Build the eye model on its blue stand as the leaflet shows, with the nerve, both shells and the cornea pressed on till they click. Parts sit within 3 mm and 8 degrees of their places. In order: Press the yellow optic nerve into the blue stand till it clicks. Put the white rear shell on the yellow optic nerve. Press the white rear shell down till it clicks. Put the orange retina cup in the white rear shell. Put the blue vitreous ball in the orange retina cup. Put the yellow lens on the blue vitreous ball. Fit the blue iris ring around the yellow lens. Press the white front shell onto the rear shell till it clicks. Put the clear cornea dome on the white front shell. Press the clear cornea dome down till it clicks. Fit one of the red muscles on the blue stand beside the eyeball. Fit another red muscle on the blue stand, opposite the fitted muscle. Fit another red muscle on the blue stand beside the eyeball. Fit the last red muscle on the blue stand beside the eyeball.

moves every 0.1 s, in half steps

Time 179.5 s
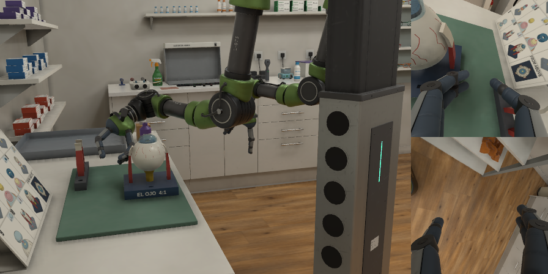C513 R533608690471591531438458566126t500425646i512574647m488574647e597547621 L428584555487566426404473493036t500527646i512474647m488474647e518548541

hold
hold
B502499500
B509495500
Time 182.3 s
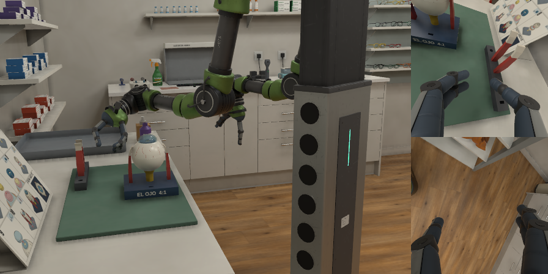C513 R525608727471591531438458567126t500425646i512574647m488574647e588547658 L416584592489565425403475493036t500527646i512474647m488474647e506547580

L430508491484484477500
L430510491482482472500
L432510490480482471500
L437514483482482472500
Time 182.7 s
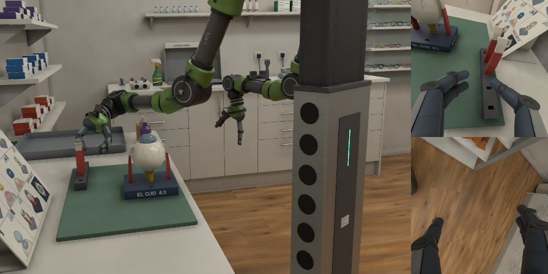C513 R525608727471591531438458567126t500425646i512574647m488574647e588547658 L404586590506557418402488485036t500527646i512474647m488474647e488540590

L442516477483484475500
L458522466487488481500
L475526463492492488500
L491522470
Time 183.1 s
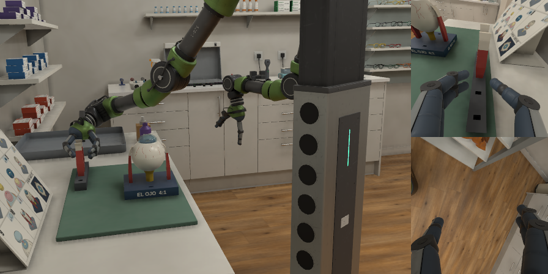C513 R525608727471591531438458567126t500425646i512574647m488574647e589547657 L396590585520547414403499477036t500527646i512474647m488474647e471529597

hold
hold
L503498499500502500500
hold
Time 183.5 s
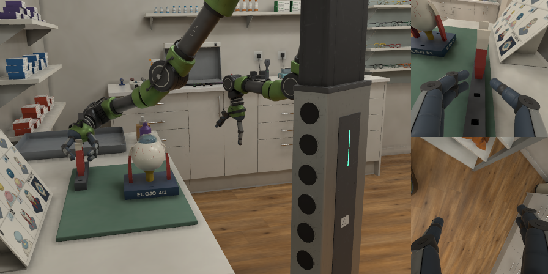C513 R525608727471591531438458567126t500425646i512574647m488574647e589547657 L396591584520547414403500477036t500527646i512474647m488474647e470528597

hold
L506504487
L509510475
L512514464
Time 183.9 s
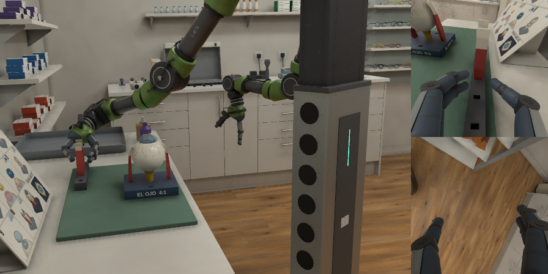C513 R525608727471591531438458567126t500425646i512574647m488574647e589547658 L396592581520547414403500478036t500527646i512474647m488474647e471529595

L513516462
L510514467
L510512474
L506506481
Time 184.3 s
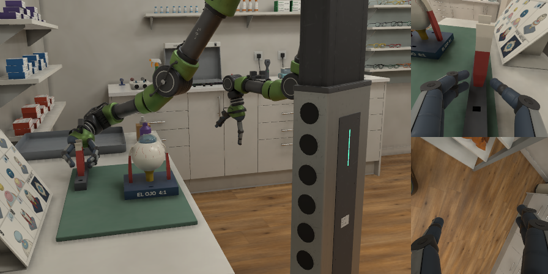C513 R525608727471591531438458567126t500425646i512574647m488574647e589547658 L397595577520547414403500477036t500527646i512474647m488474647e473532592

L506504487
hold
hold
hold
Lt500495500i500506500m500505500
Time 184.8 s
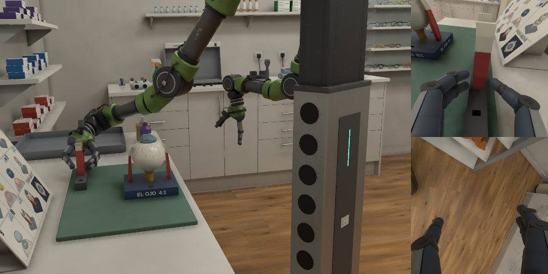C513 R525608727471591531438458567126t500425646i512574647m488574647e589547658 L398595575520547414403500478036t500527646i512474647m488474647e474533591

hold
Lt500495500m500505500
Lt500495500i500506500m500505500
Lt500495500i500506500m500505500
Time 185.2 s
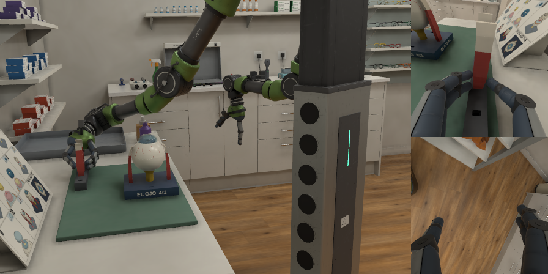C513 R525608727471591531438458567126t500425646i512574647m488574647e589547658 L398595575520547414403500478023t500521646i512481647m488480647e474533591

Lt500495500i500506500m500505500
Lt500495500i500506500m500505500
Lt500499500i500501500m500505500
Lt500498499i500502499m500501499
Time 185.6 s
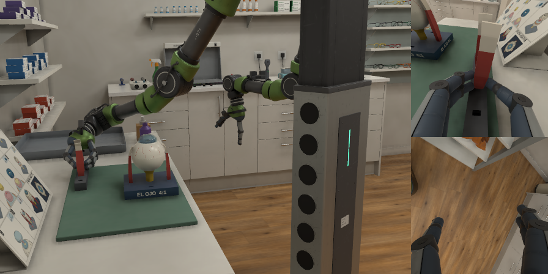C513 R525608727471591531438458567126t500425646i512574647m488574647e589547658 L398595575520547414403500478017t500518646i512484648m488484647e474533591

Lt500496498i500504498m500502499
hold
hold
Lt500497499
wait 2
L503496499
hold
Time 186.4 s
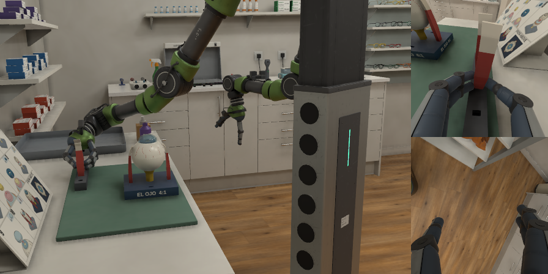C513 R525608727471591531438458567126t500425646i512574647m488574647e589547658 L398595575520547414403500478017t500518645i512484647m488484647e474533591

hold
hold
L504470500
L510444498
L540430494
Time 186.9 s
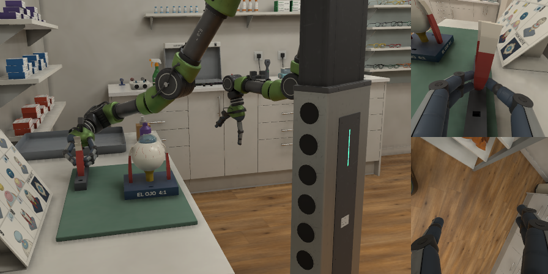C513 R525608727471591531438458567126t500425646i512574647m488574647e589547658 L398592575520547414403500478017t500518645i512484647m488484647e477534590

L577438488
L608456482
L624472481498502499500
L630486479
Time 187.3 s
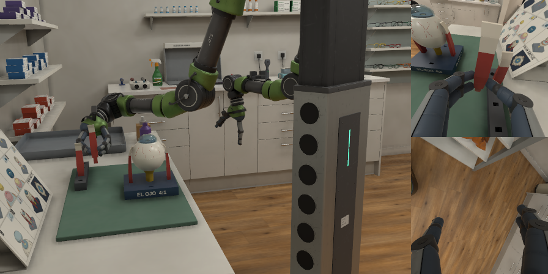C513 R525608727471591531438458567126t500425646i512574647m488574647e589547658 L413583573519548414402500478017t500518645i512484647m488484647e494544583

L631494477498504499500
L630500474
L628504472498504499500
L625508470
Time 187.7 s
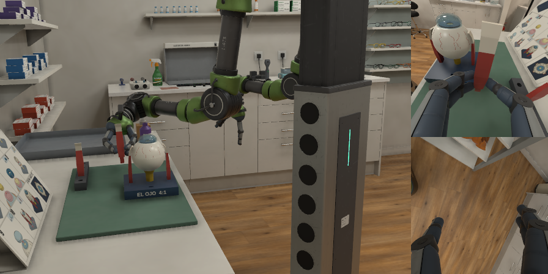C513 R525608727471591531438458567126t500425646i512574647m488574647e588547658 L435583569517547414402500481017t500518645i512484647m488484647e514549572

L616512466
L593520462500500500500
L565524463
L536520472
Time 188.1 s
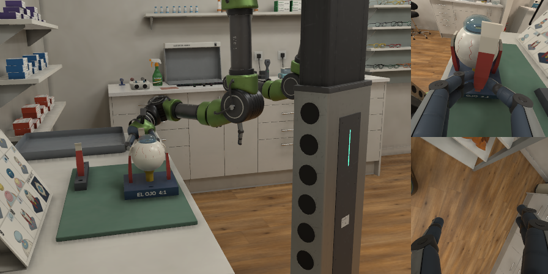C513 R525608727471591531438458567126t500425646i512574647m488574647e588547658 L450585564516547413402500482017t500518645i512484647m488484647e528549562

hold
hold
hold
hold
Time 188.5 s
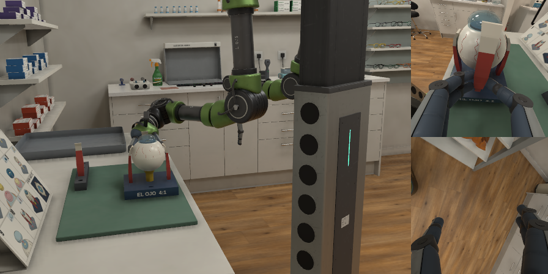C513 R525608727471591531438458567126t500425646i512574647m488574647e588547658 L453587562516547413402500482017t500518645i512484647m488484647e529548561

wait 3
L501500498
hold
hold
L502500496499496502500
L501502494498490504500
L502502490499486506500
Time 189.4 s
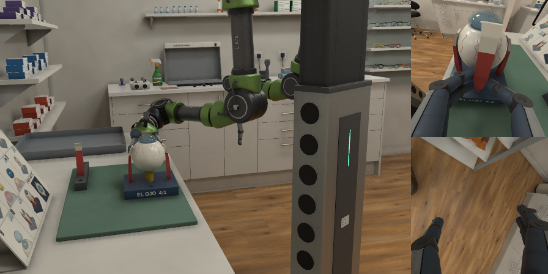C513 R525608727471591531438458567126t500425646i512574647m488574647e588547658 L453588561518547413402499480017t500518645i512484647m488484647e529549562

L502502490499486506500
hold
hold
Li500503499m500503498
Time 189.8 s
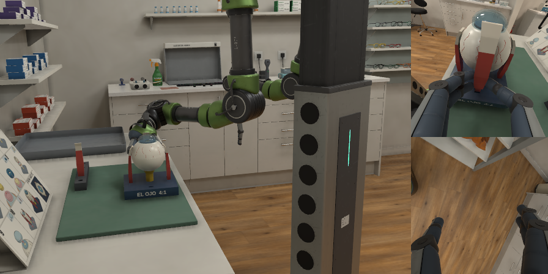C513 R525608727471591531438458567126t500425646i512574647m488574647e588547658 L453588560522547414404496474017t500518645i512484647m488484647e528549563

L501500498499500502500
hold
hold
hold
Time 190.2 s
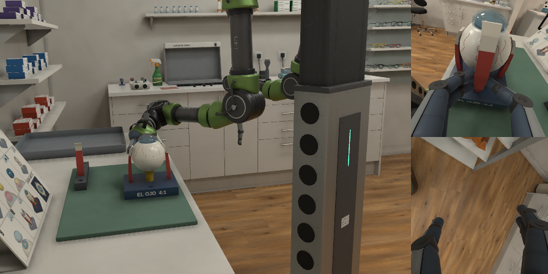C513 R525608727471591531438458567126t500425646i512574647m488574647e588547658 L453588560521547414404496474017t500518645i512484647m488484646e528549563

L503500499500502500500
L503502497498504499500
L503504497
L503504497498504499500
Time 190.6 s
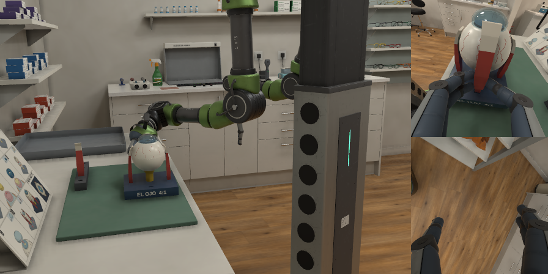C513 R525608727471591531438458567126t500425646i512574647m488574647e588547658 L453589560520546414403496475017t500518645i512484647m488484646e528549562

L503504499
L503506499
L501508498
L501512498
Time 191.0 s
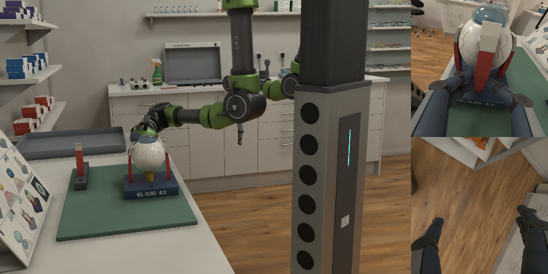C513 R525608727471591531438458567126t500425646i512574647m488574647e588547658 L454590560519546413403496476017t500518645i512484647m488484646e528549562

L501510498
hold
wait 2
L503500499
L503504499
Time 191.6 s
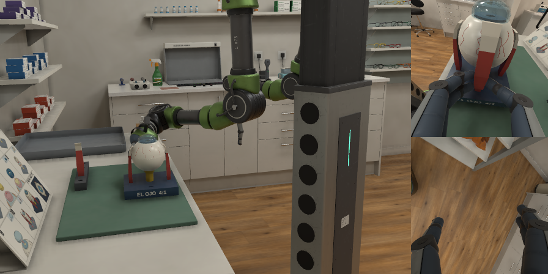C513 R525608727471591531438458567126t500425646i512574647m488574647e588547658 L454591560519546413403496476017t500518645i512484647m488484646e528549562

L503508499
L503512499
L503512499m500502500
L501512498499498502500
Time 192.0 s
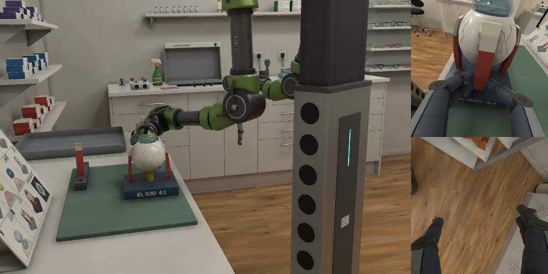C513 R525608727471591531438458567126t500425646i512574647m488574647e588547658 L454593560519546413403496476017t500518645i512484647m488484646e528549562

L500510500
L501508498
L503508499500500500500
hold
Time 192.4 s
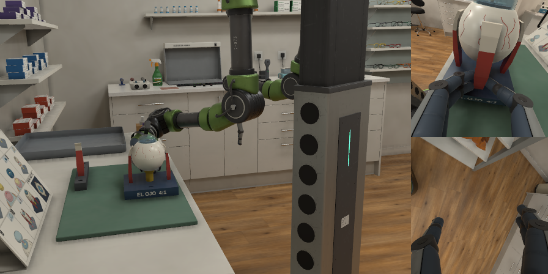C513 R525608727471591531438458567126t500425646i512574647m488574647e588547658 L454595560520545413403495475017t500518645i512484647m488484646e527549563

hold
L501498498
hold
hold
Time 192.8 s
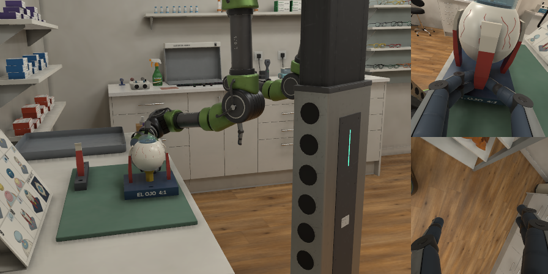C513 R525608727471591531438458567126t500425646i512574647m488574647e588547658 L454595560520545413403495475017t500518645i512484647m488484646e527549563

hold
hold
hold
Lt500498500i500502500m500501500
Lt500499500i500501500m500501500
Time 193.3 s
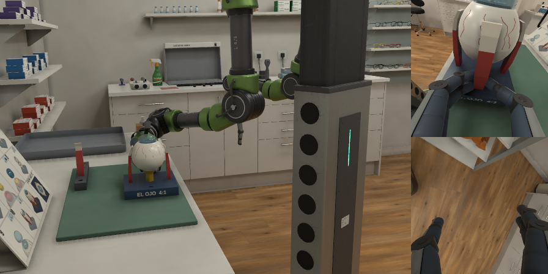C513 R525608727471591531438458567126t500425646i512574647m488574647e588547658 L454595560520546413403495475017t500518645i512484647m488484646e527549563

Lt500501500i500499500m500499500
Lt500503500i500497500m500497500
Lt500504500i500496500m500496500
Lt500507500i500492500m500492500
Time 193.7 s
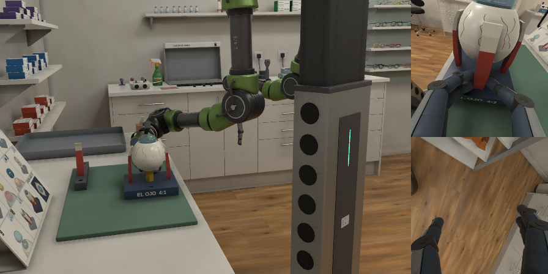C513 R525608727471591531438458567126t500425646i512574647m488574647e588547658 L454595560520546413403495475022t500521646i512481647m488481647e527549563

hold
Li500495499
Lt500502500m500496500
Lm500497500
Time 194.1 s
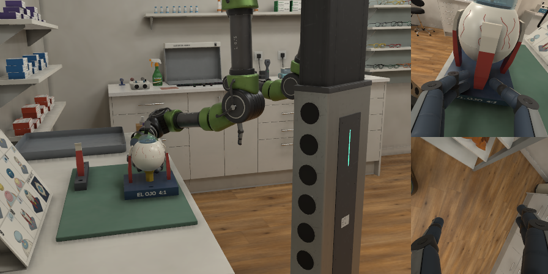C513 R525608727471591531438458567126t500425646i512574647m488574647e588547658 L454594560520545413403495475034t500526646i512475646m488475646e527549563

Lm500497500
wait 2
L496488524
L487474549m500499501
L464458567m500500501
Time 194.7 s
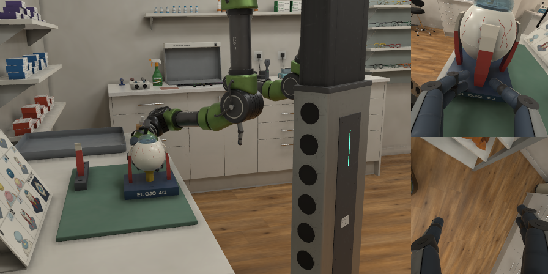C513 R525608727471591531438458567126t500425646i512574647m488574647e588547658 L453593563520546413403495476036t500527646i512475646m488473646e526549564

L440452565i500499500m500501500
L411460553501500498500
L390474537502502496500
L378486525503502497500
